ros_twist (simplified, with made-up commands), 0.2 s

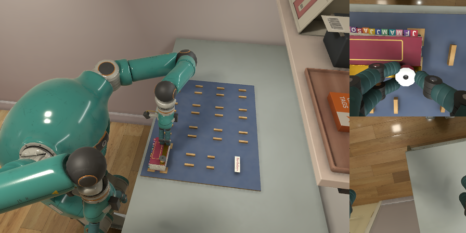R 371 -346 1073, 0 0 -100, 0 100 0, 126, tips 0 -75 146, 12 74 147, -12 74 147. L 379 107 889, 0 0 -100, -9 100 0, 16, tips 0 16 145, 12 -17 146, -12 -16 146. Base. Camera 615 -610 1754, -19 68 -70, 96 27 0

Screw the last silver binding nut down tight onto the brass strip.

right_twist: {linear: {x: 0.000, y: 0.000, z: 0.000}, angular: {x: 0.00, y: 0.00, z: 0.00}}
right_gripper: {position: 0.126}
right_thumb: {thumb_x: 0.000, thumb_y: 0.000, thumb_z: 0.000}
right_index: {index_x: 0.000, index_y: 0.000, index_z: 0.000}
right_middle: {middle_x: 0.000, middle_y: 0.000, middle_z: 0.000}
left_twist: {linear: {x: 0.001, y: 0.000, z: 0.005}, angular: {x: -0.02, y: -0.01, z: 0.29}}
left_gripper: {position: 0.002}
left_thumb: {thumb_x: 0.000, thumb_y: 0.058, thumb_z: 0.023}
left_index: {index_x: 0.000, index_y: -0.047, index_z: 0.015}
left_middle: {middle_x: 0.000, middle_y: -0.051, middle_z: 0.016}
cmd_vel: {linear: {x: 0.000, y: 0.000}, angular: {z: 0.00}}
